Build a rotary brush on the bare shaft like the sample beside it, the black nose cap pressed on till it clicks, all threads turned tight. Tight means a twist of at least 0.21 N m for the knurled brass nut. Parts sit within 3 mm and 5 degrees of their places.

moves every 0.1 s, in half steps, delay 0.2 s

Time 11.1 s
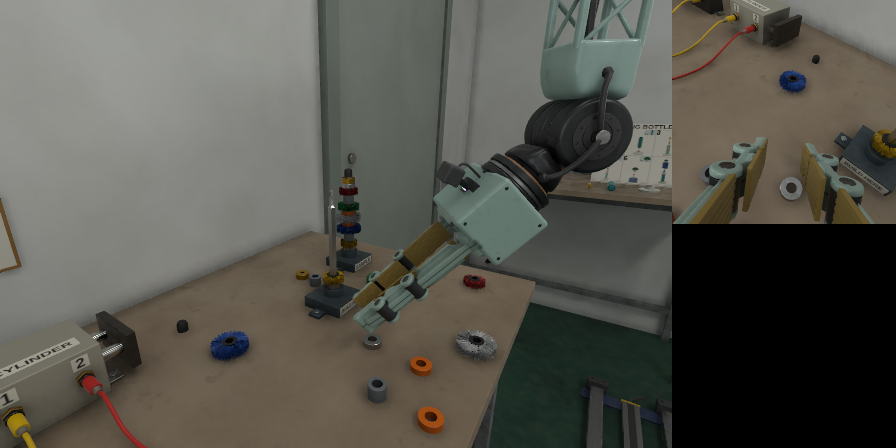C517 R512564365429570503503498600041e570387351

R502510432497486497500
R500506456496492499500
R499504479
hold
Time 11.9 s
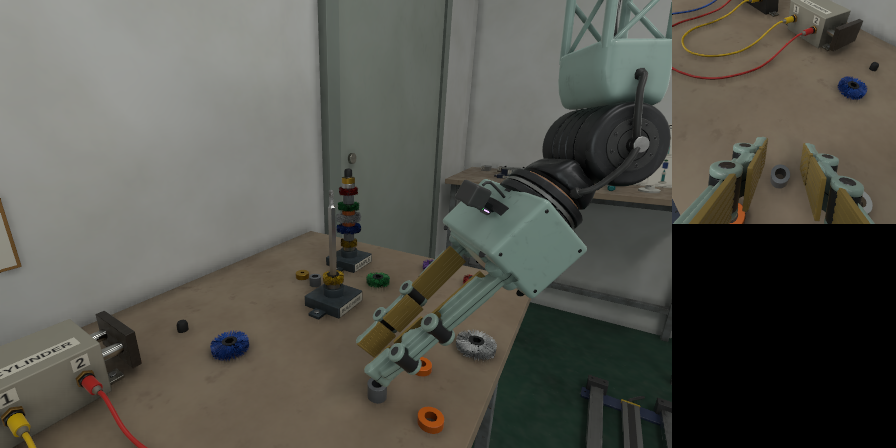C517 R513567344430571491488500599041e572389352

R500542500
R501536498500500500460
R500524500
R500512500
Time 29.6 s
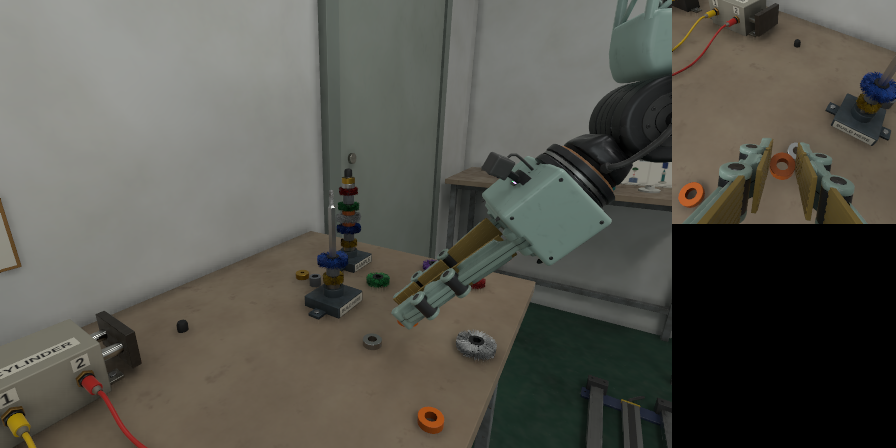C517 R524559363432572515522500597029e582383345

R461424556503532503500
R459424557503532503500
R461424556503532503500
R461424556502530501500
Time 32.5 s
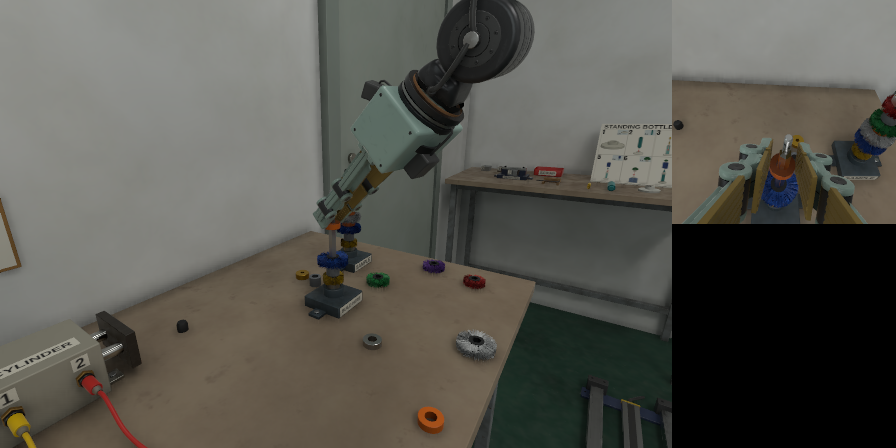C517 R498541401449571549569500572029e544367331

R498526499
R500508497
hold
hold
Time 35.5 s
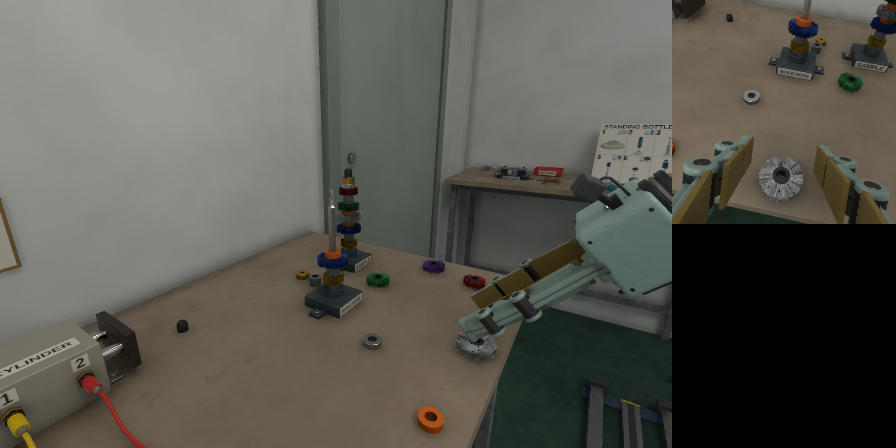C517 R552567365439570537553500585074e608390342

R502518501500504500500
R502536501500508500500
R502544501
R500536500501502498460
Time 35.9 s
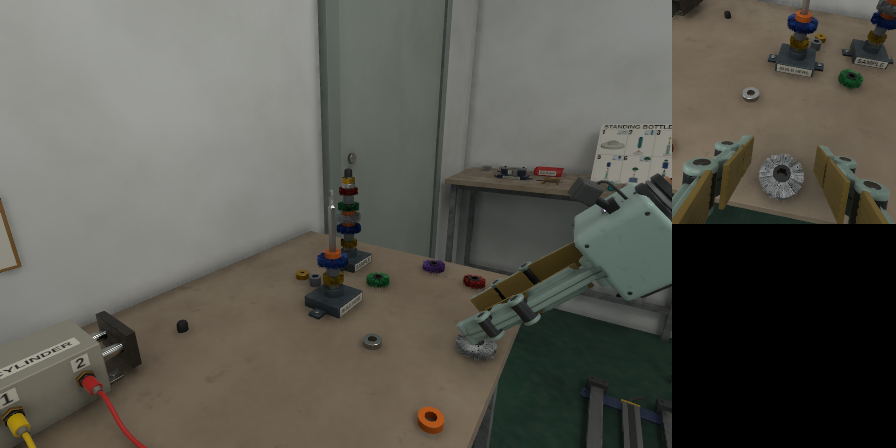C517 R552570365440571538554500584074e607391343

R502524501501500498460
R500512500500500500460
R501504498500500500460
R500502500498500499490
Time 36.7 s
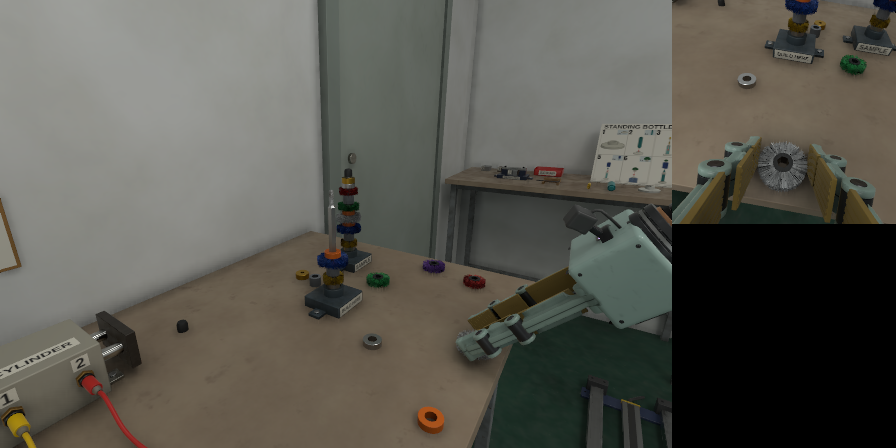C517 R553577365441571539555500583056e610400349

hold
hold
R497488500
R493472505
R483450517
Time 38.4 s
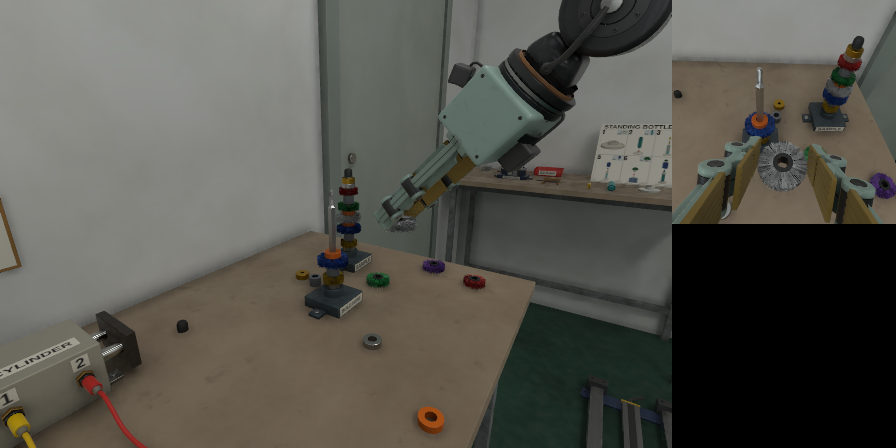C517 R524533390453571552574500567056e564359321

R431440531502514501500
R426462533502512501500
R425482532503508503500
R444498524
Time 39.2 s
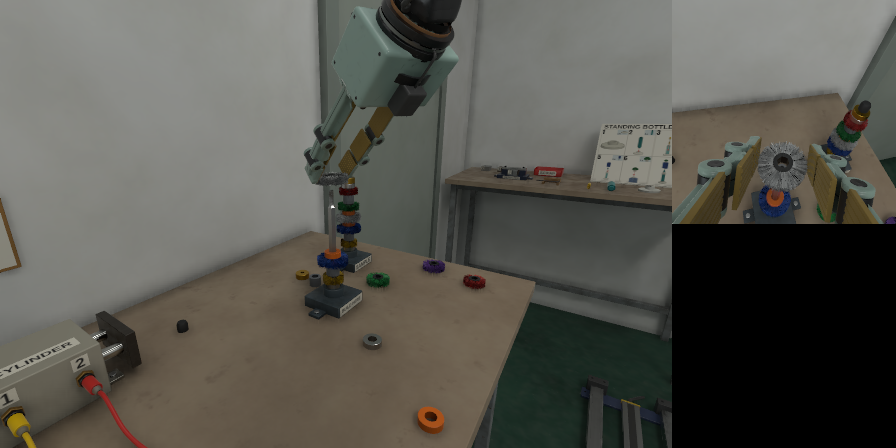C517 R498518400461571559583500555056e540350305

hold
hold
R500510500
R499520502500498500500
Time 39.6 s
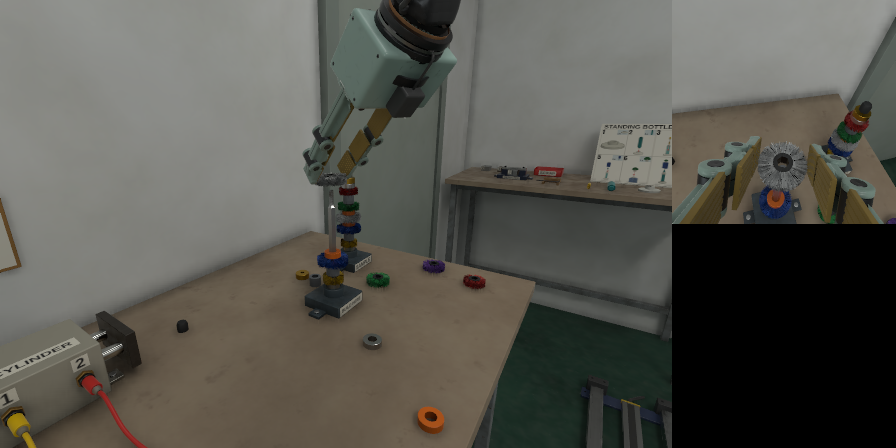C517 R498519401461571559583500555056e539350306

R500528503
R500530500
R500530500
R500532500
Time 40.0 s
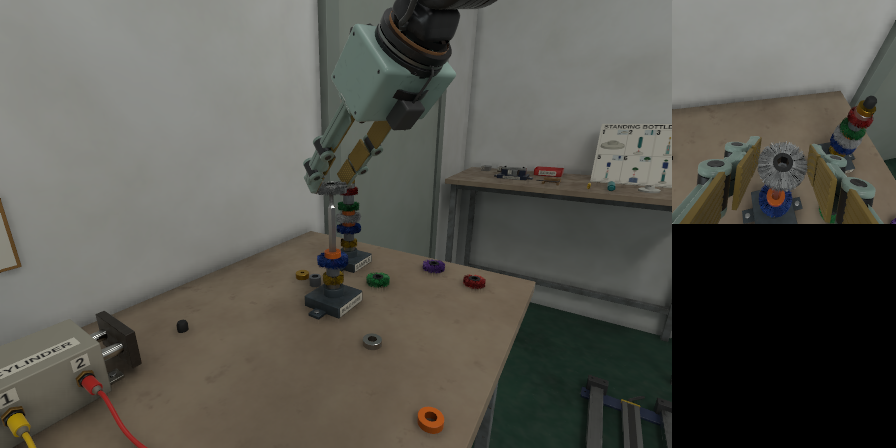C517 R498523401460571558583500556056e539352310

R500534500
R500540500
R500558500
R498574499
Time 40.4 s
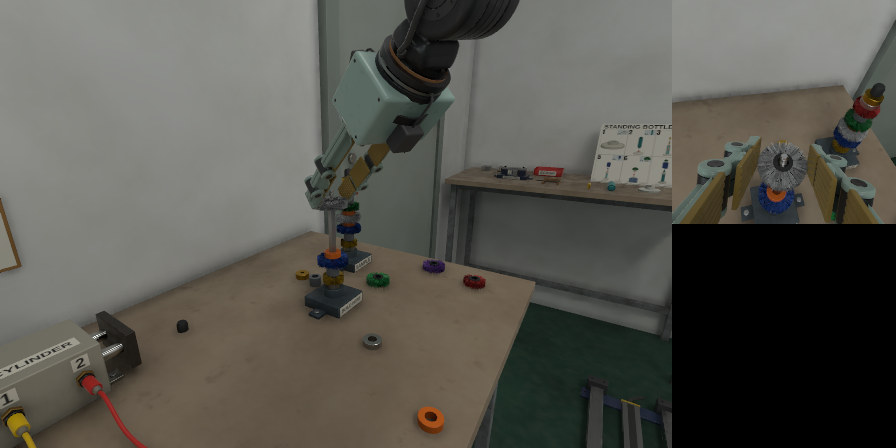C517 R498529401460571559583500556056e538357317

R499576502
R500562500
R500544500
R500522500
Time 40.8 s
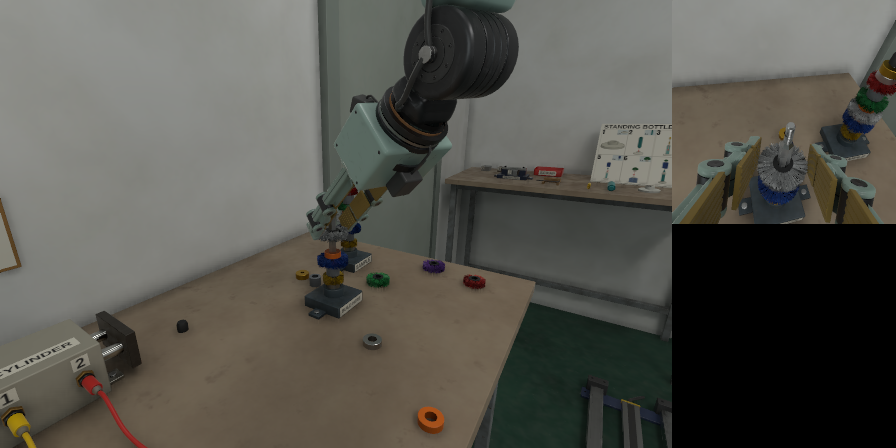C517 R498545401460571559583500556056e535368331

R498508499
hold
hold
hold
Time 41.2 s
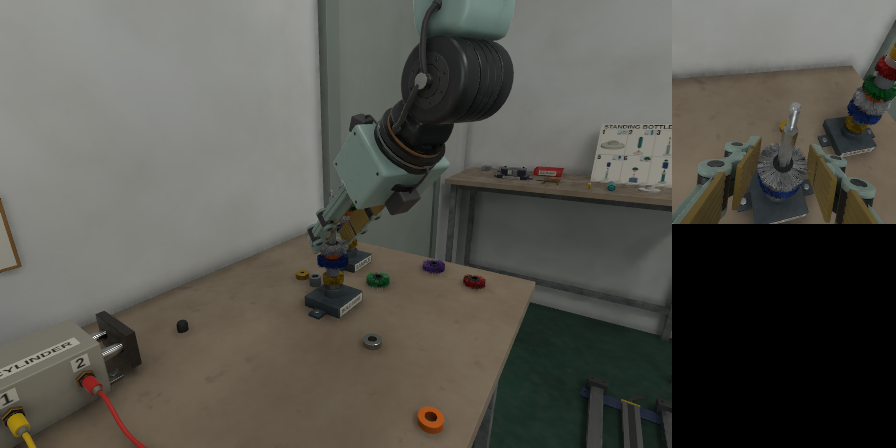C517 R498550401460571559583500556056e534373336

R500500500500500500518
hold
hold
hold
hold
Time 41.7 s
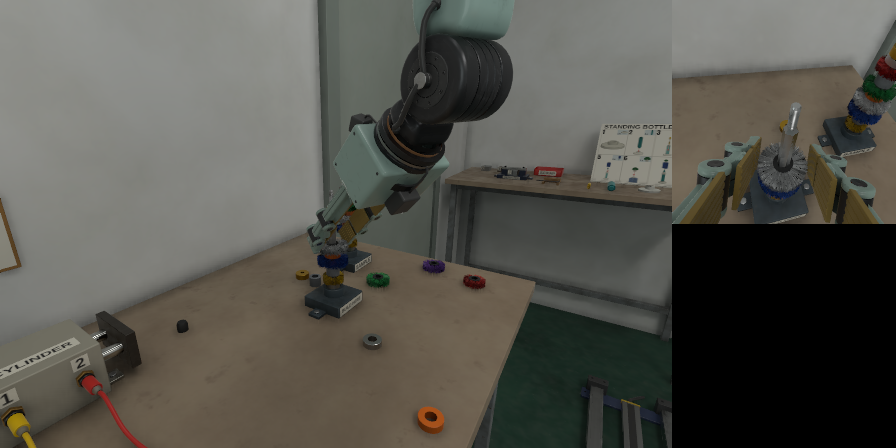C517 R498550401461571559583500556060e534373336

R500500500
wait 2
R507498488500496500500
R519494474500492500500
R538496454500486500500
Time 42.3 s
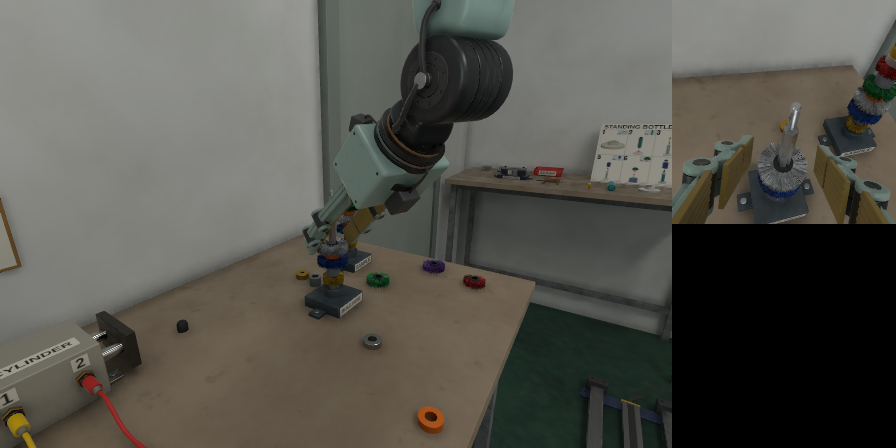C517 R498550401460571558583500556074e534373336

R551504438500478500472
R557516433499470502500
R553526435499464502500
R545530439497462503500
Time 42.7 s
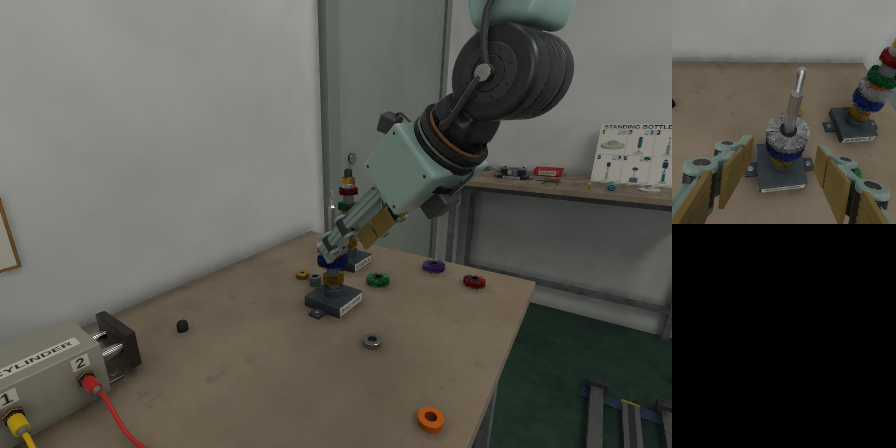C517 R507550390454571554575499566073e544372336

R537528440496462502500
R528524438497462500500
R522522438497462500500
R519520436497464500500
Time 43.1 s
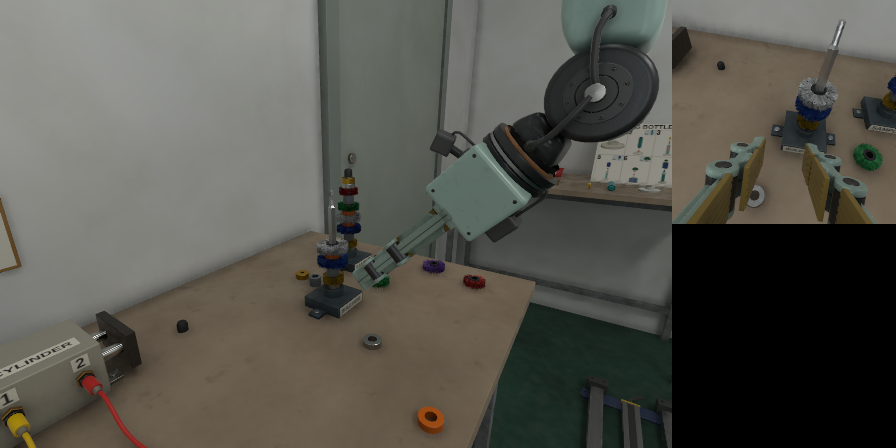C517 R516555376441571539554499584046e564377342

R518520434497462500500
R518518434497462500500
R519520433497462500500
R518522427497462500500
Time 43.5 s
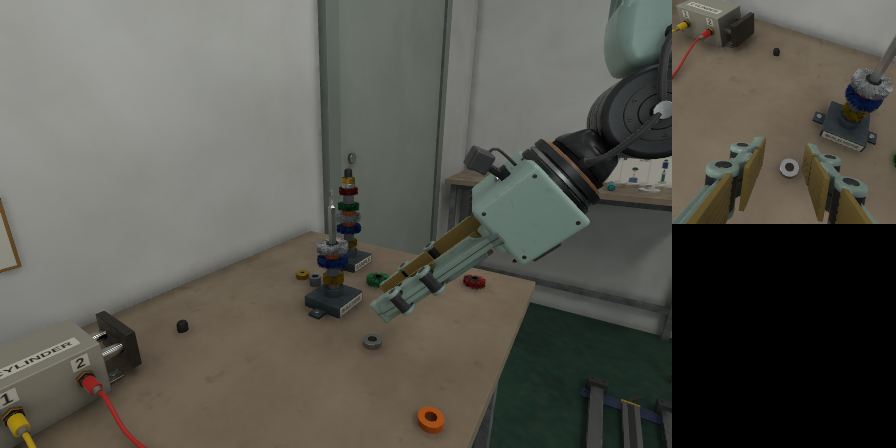C517 R520559362433570522530499595046e576381344

R519524423496462499500
R522526417497466497500
R520526416497470497500
R515520435497480500500
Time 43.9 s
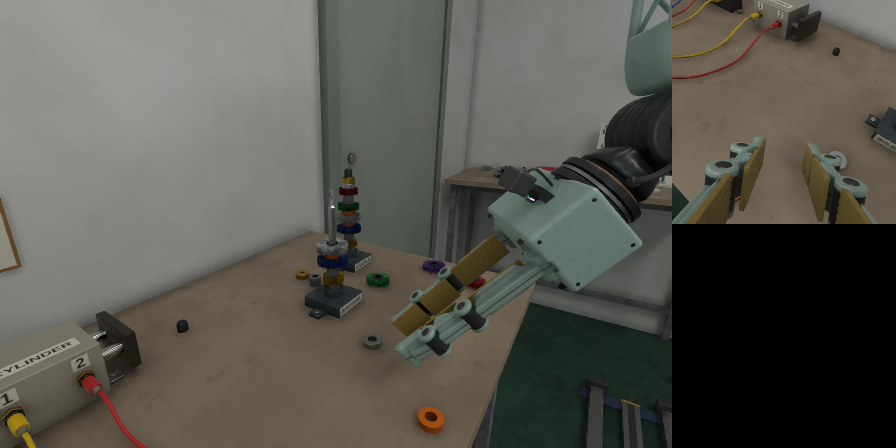C517 R524564345429570503504499600046e584386347

R509512461497488500500
R504506480
hold
hold
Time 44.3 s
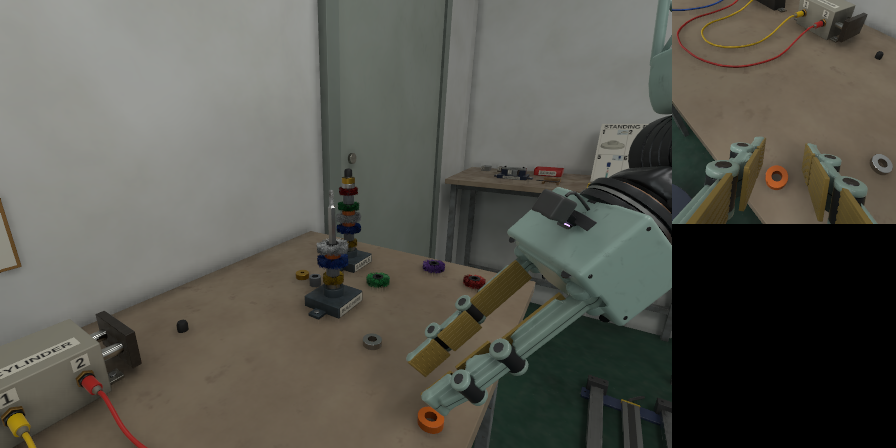C517 R527567333429570495492499600046e591390349

hold
R502518501
R502536501
R502542501
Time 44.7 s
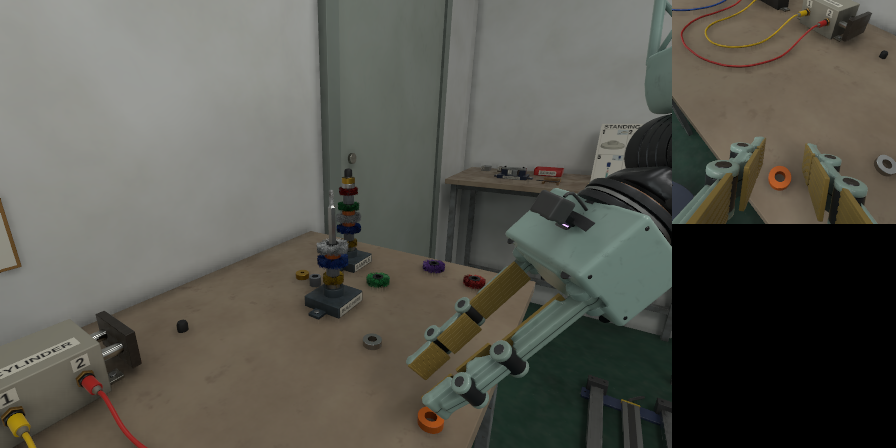C517 R527568333429570494491500600046e590390349

R501536498500500497460
R501522498500500497460
R498510499501500498460
R500504500
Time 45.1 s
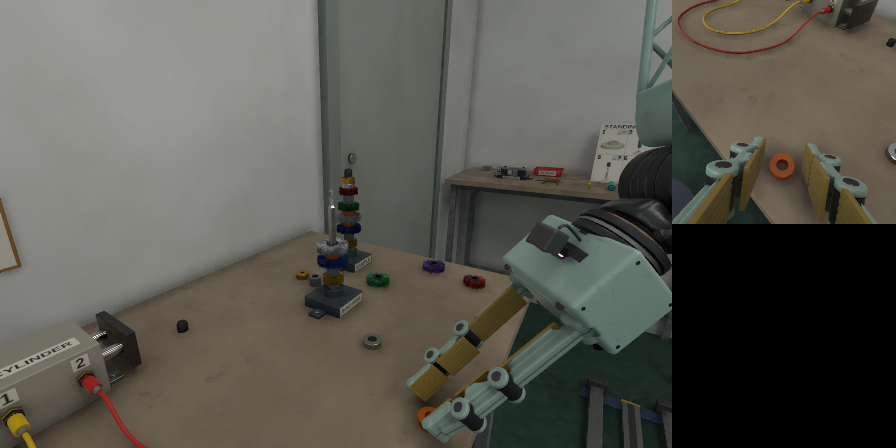C517 R527576333429570493491500600046e592399355

R500500500500500500463
hold
R500500500
hold
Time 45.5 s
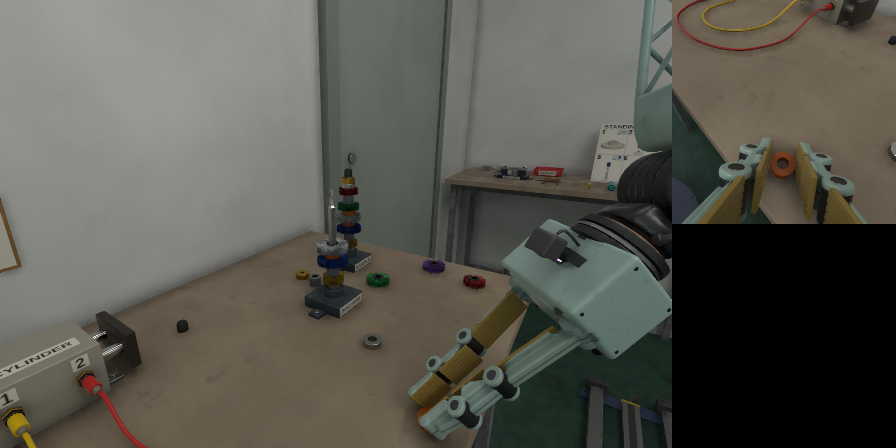C517 R527577333430571493490500600029e592400356

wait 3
R497486503
R495470509500502500500
R491448526500506500500
R486434545500512500500
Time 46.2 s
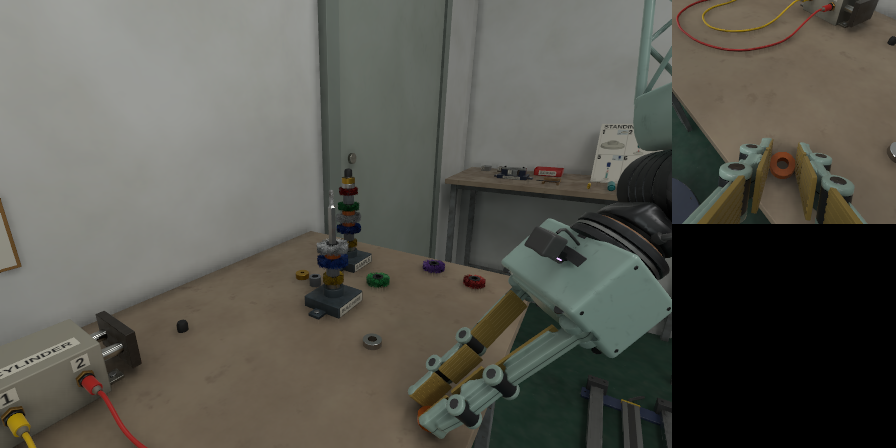C517 R527576333429570493491500600028e592399355

R479428560500518500500
R473430571502524501500
R471434577502528504500
R471436580502532504500
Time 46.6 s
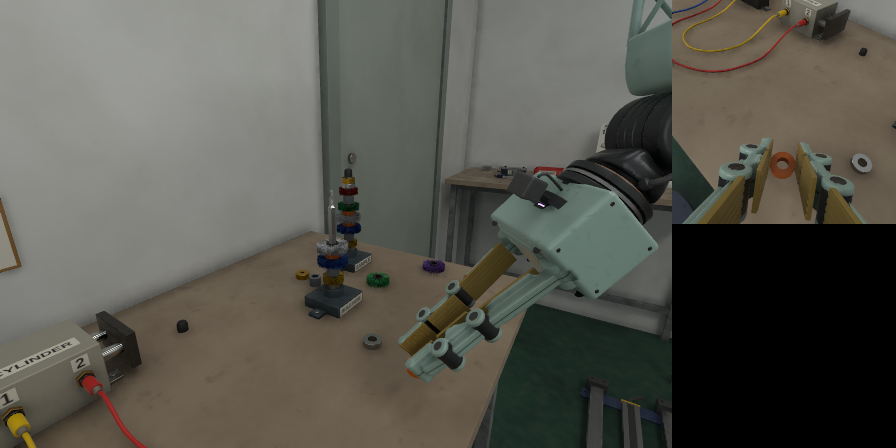C517 R524562342430572499499501600028e583383345

R469436578503536503500
R468434574505538504500
R467434571505538504500
R467432571503538503500
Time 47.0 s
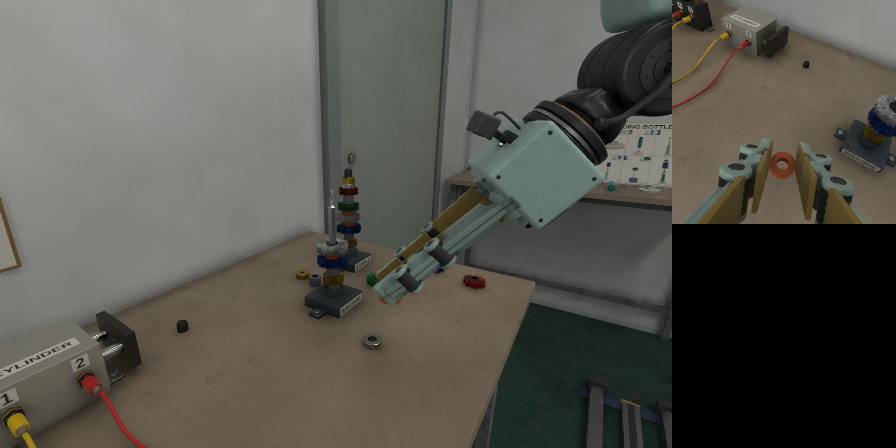C517 R517548359432572514521502598028e572370333

R467432571503536500500
R467430571504536501500
R466434573504534501500
R467440579504530501500
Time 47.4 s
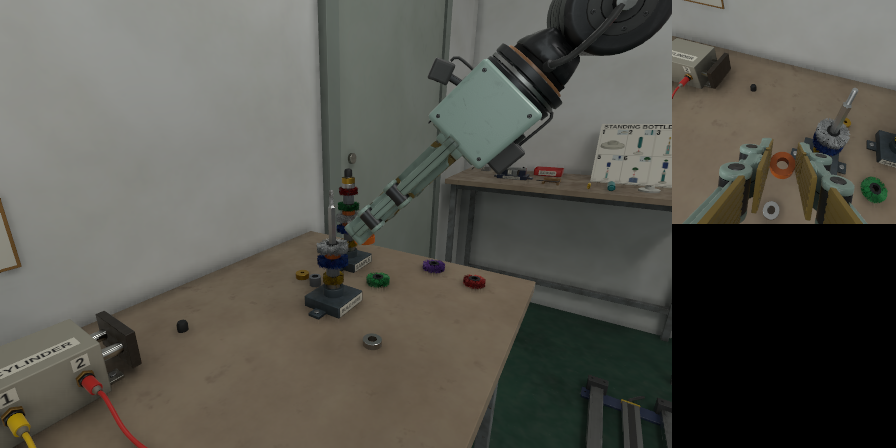C517 R510533375438572532546501589028e560358319

R466454583502524501500
R468472580502520501500
R475490562504514501500
R484500539504508501500
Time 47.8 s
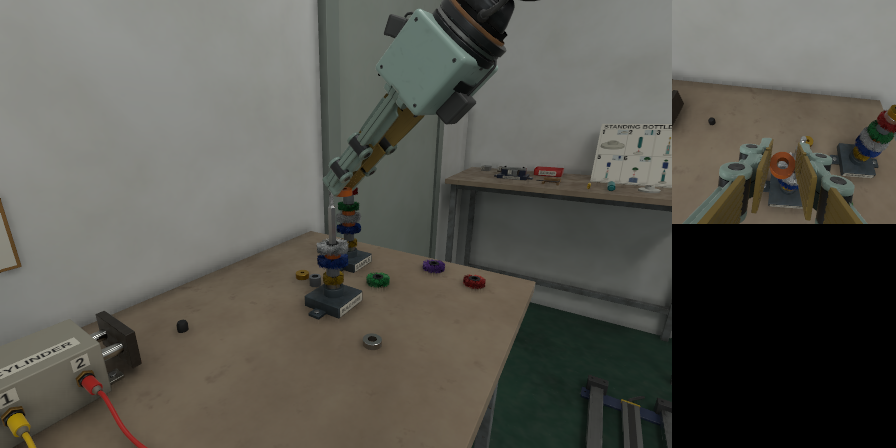C517 R502520391446572544564501577028e550351308

R493502521
hold
hold
hold
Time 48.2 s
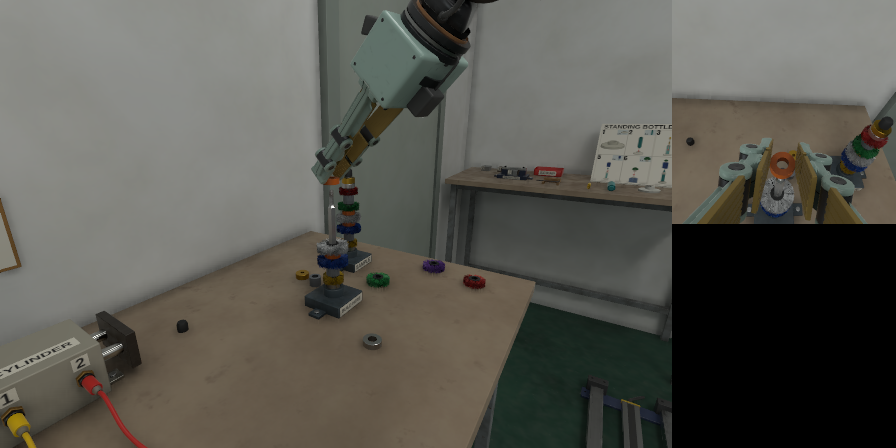C517 R498519401449571549569500572028e546352310

R500512500
R500524500
R500532500
R500534500
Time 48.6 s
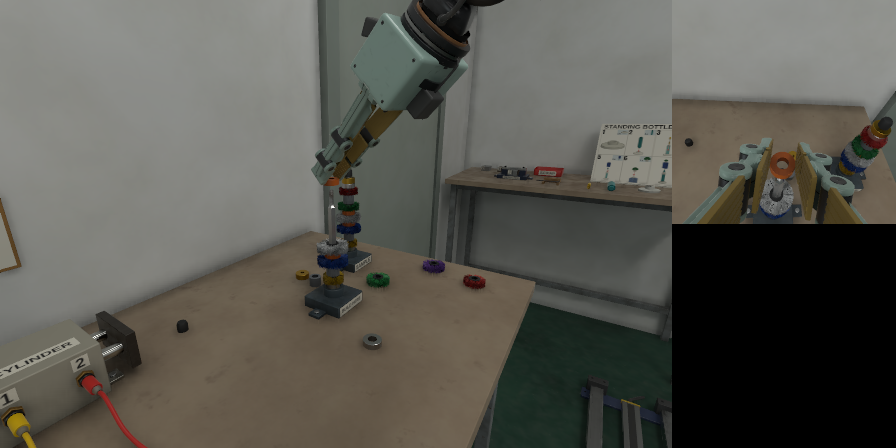C517 R498519401449571549569500572028e546352311

R500534500
R500536500
R500544500
R500554500
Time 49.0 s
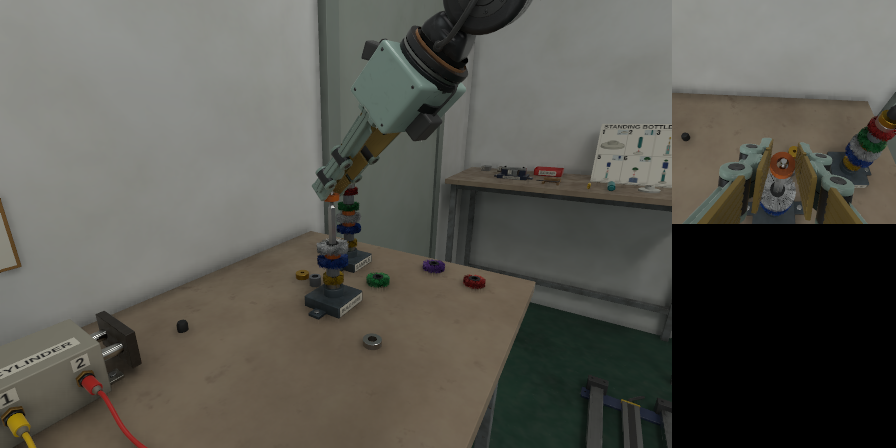C517 R498526401449571549569500572028e545357318

R500566500
R500568500
R500550500
R501526498
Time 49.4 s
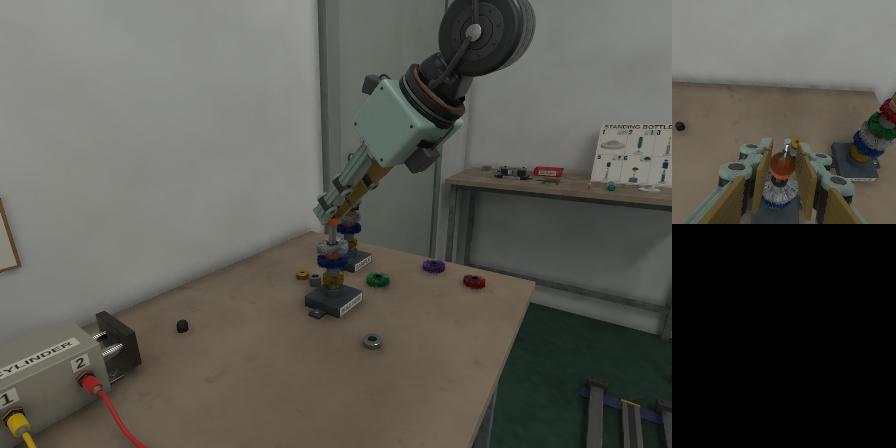C517 R498537401449571549569500572028e545365329

R500510497
hold
hold
hold
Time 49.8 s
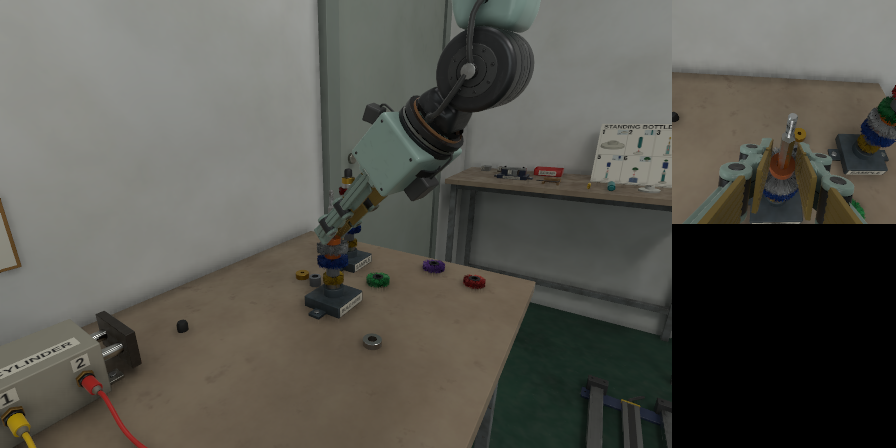C517 R498546401448570549569500572028e544371336

R500502500500500500518
hold
hold
hold
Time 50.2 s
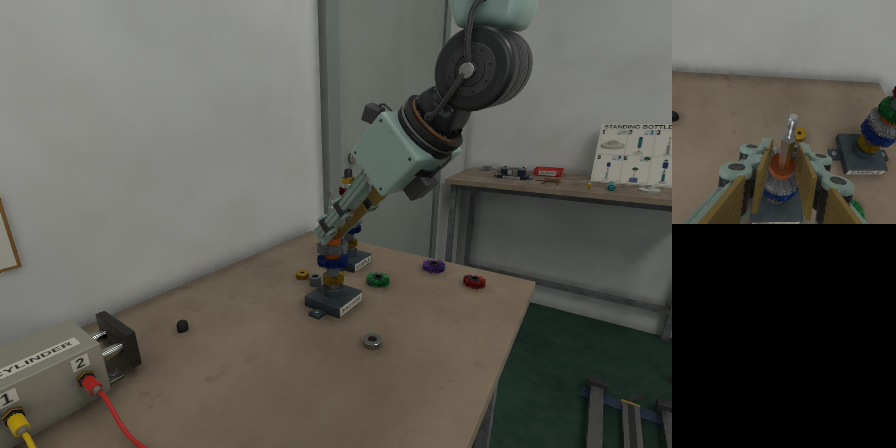C517 R498546401449570549569500572028e544371335

hold
hold
R511494493500500500520
R527488486
R555486486500504500500
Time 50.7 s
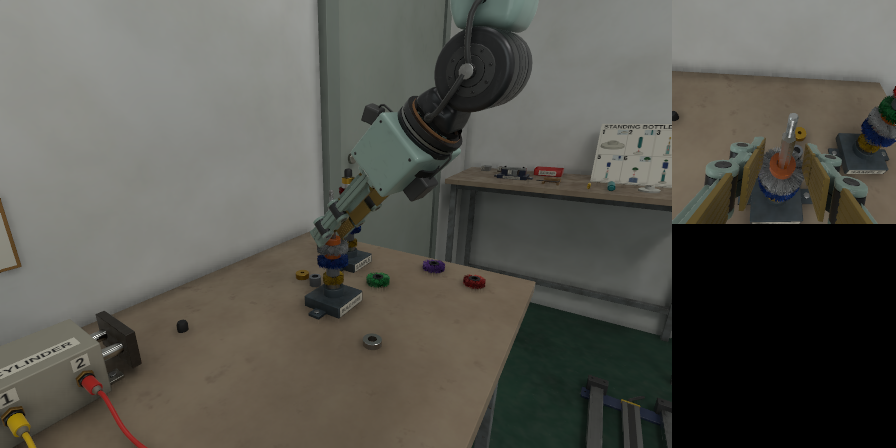C517 R498546401449571549569500572046e544371336

R579494498502510501500
R586510519503514503500
R578530541505518504500
R554554557505520504500
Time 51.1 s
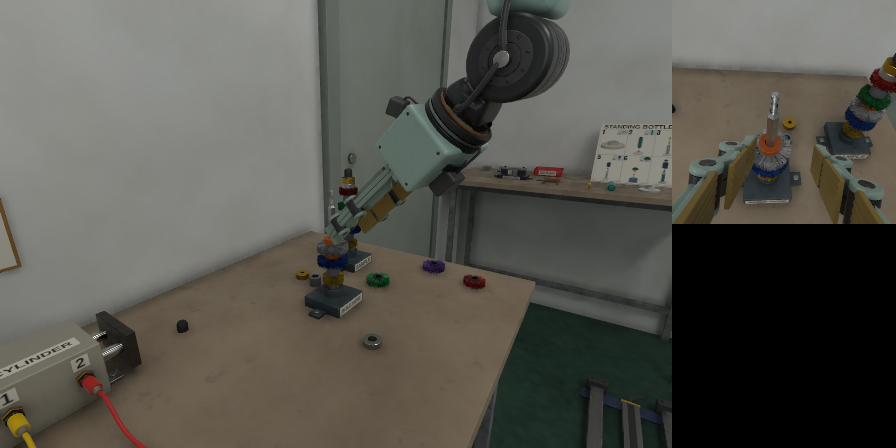C517 R509544399451570551572500570066e552369333

R532570565505522504500
R511578566506522502500
R499574558507518501500
R494554542506512499500
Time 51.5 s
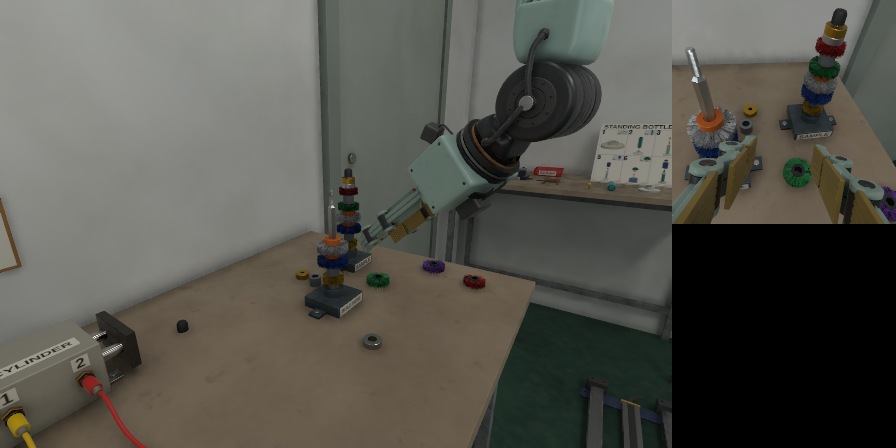C517 R522552408454567558579501561066e559381346

R494534526
R497514510501504498500
R496506505
hold
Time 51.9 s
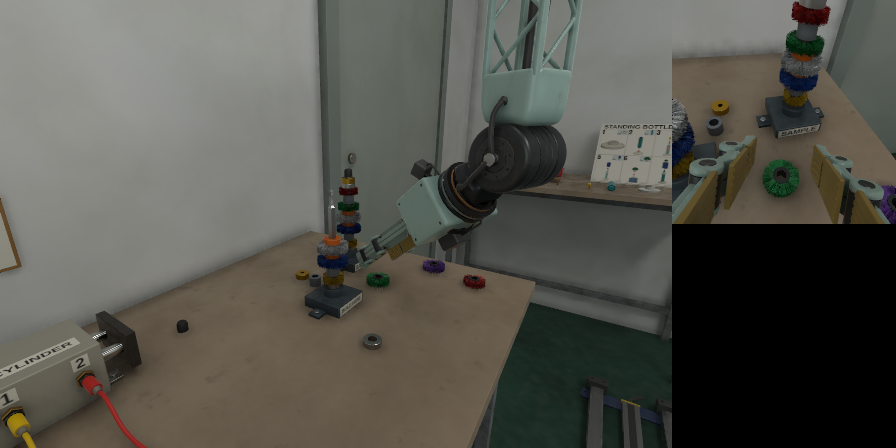C517 R522567419460564565585500553066e556394357

R500500500
R500504500
R500518500
R499534502
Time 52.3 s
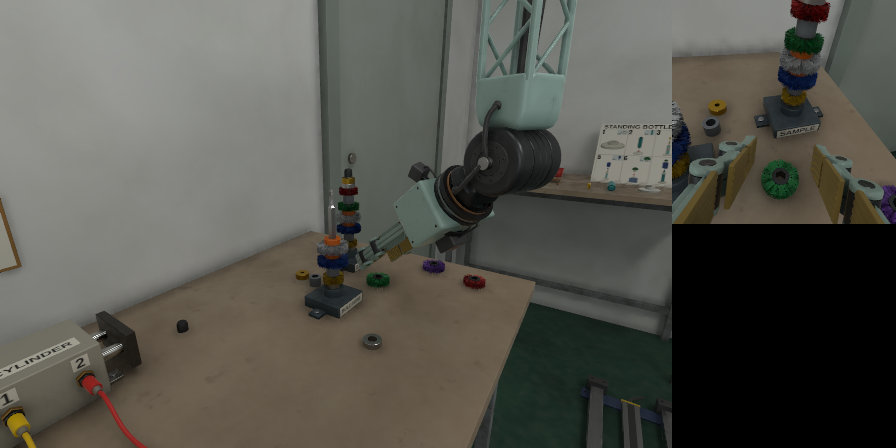C517 R521567420461564565586500552066e555395358

R499540502
R501536498500500500460
R501524498500500500460
R500512500500500500460
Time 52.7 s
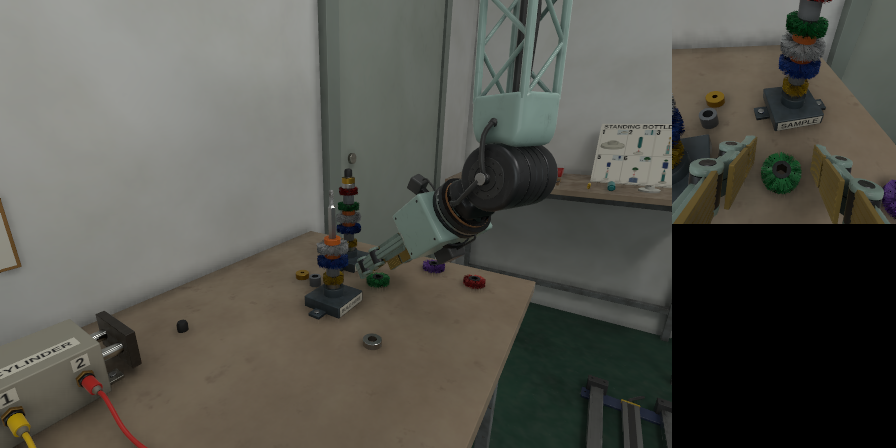C517 R521573420461565565586500552066e555401362

R500504500500502500460
R500502500500502500490
R500502500498500499490
R500502500498500499490
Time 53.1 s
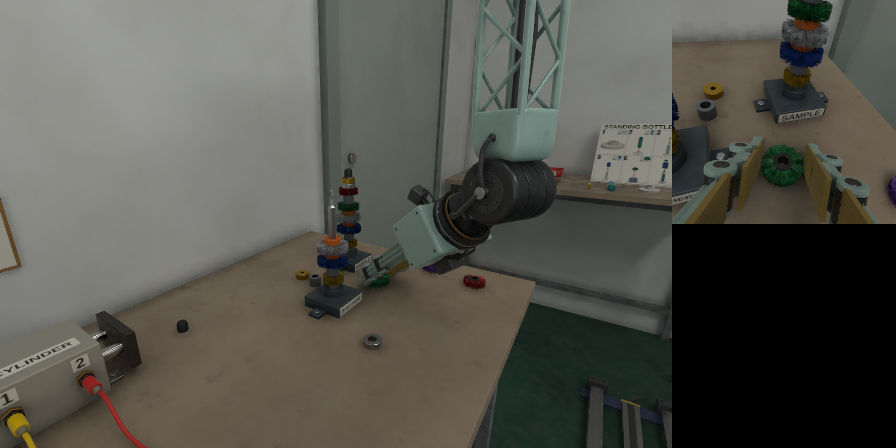C517 R521577420461564566586500551048e555404364

R500502500500500500500
hold
hold
hold
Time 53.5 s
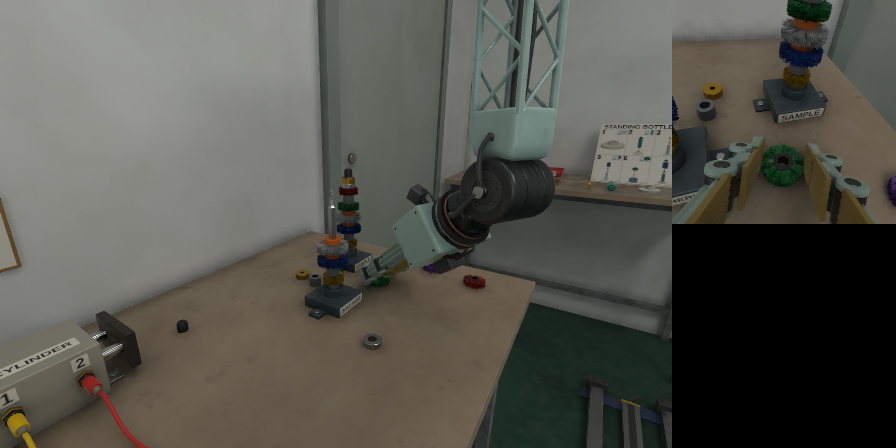C517 R521577420461565566586500551048e554404364

R498488499
R498470496500498500500
R496442492498494499500
R492420488500490500500
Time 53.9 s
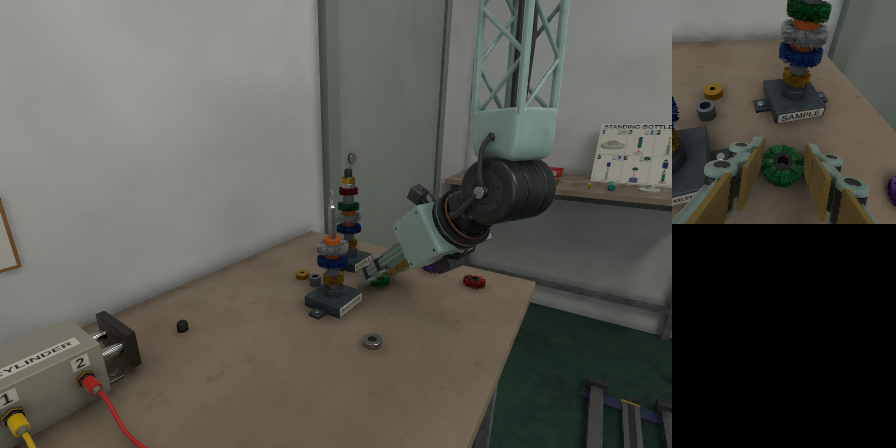C517 R521576420461564566586500551048e555403363

R487406481499484502500
R485402480499480502500
R485400477499478502500
R485400475499478502500
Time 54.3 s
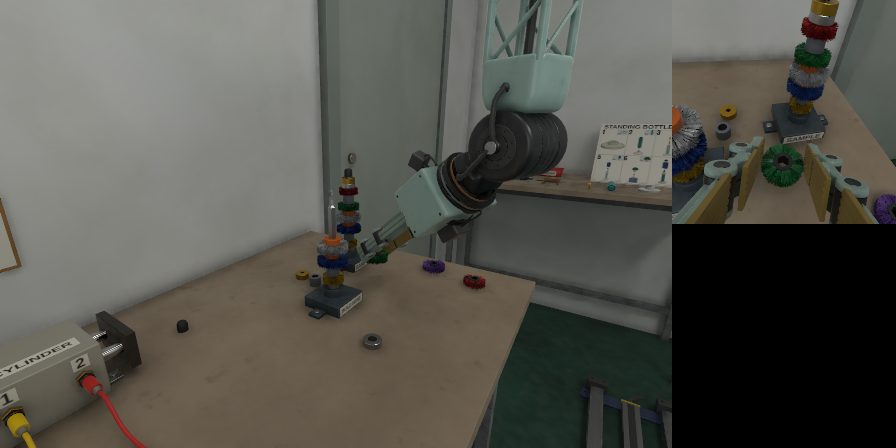C517 R520562418458564564583499555048e556388352

R482402472499476502500
R478402474499476502500
R471406476500478503500
R460414473500480503500
